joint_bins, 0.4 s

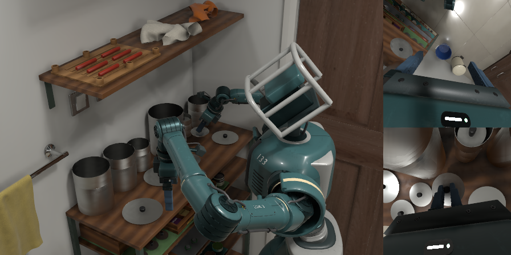R joints 108 114 -110 111 -108 61 20, 346 -583 103, 47 -16 -87, -33 -94 0, 15. L joints 126 44 -95 107 -59 101 -114, 379 171 330, 0 0 -100, 0 100 0, 110. Torso joints 394. Base. Camera 224 1253 1176, 7 -86 -50, -100 -7 -2

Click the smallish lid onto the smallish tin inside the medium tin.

127 91 135 69 142 128 124 0 128 128 128 128 128 128 128 255 128 128 128 128
